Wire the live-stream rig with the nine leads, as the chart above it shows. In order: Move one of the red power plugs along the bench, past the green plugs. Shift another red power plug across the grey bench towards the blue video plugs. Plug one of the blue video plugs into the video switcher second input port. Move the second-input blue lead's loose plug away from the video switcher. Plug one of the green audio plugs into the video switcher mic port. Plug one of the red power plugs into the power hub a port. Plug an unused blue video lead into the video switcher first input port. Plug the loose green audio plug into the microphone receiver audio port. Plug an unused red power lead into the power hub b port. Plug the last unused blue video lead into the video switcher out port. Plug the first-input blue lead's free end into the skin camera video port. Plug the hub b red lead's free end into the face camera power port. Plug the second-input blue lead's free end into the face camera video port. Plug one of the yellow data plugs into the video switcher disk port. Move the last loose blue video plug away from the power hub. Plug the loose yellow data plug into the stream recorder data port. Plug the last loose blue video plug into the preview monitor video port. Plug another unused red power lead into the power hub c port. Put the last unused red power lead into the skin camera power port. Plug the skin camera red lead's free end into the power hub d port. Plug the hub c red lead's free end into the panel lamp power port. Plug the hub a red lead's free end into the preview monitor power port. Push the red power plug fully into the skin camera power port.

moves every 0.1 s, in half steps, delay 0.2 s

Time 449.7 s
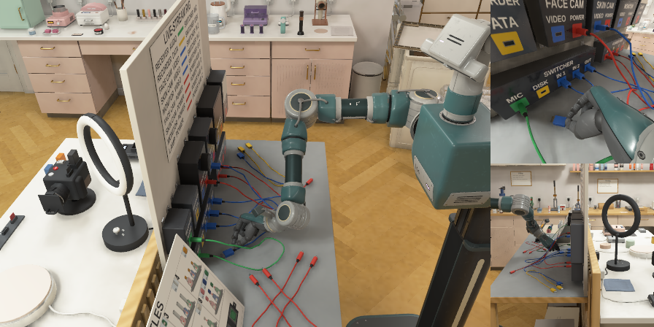C536 R487733474445580474457500590000t515539623i517552624m506544566r490542558l478541553e539651530

Rt500503500i500497500
Rt500503499i500497499
Rt500499500i500501500
Rt500491500i499509500
Rt500486500i499514500
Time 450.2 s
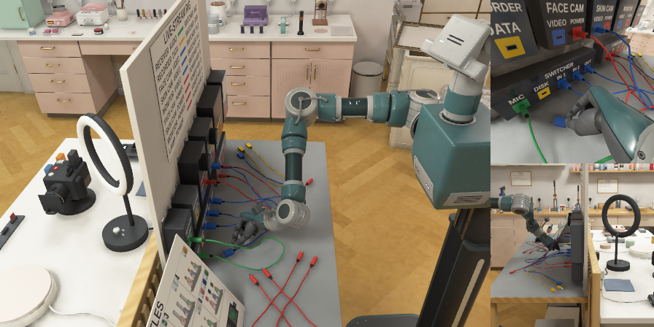C536 R487732474445580474457500590000t515540625i516553626m506543574r490541566l479539559e539651530

Ri499513500
hold
hold
hold
hold
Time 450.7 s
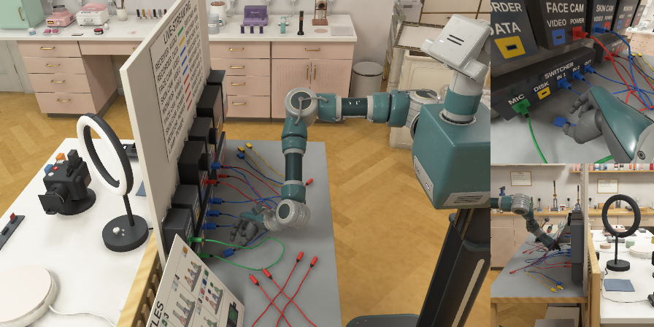C536 R487732474445580474457500590013t515527624i515567626m506543574r490541566l479539559e539651530

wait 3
R501498497500498500500
R497500497500496500500
R495502498500494500500
R494506496500492500500
R494512496500492500500
R497518497
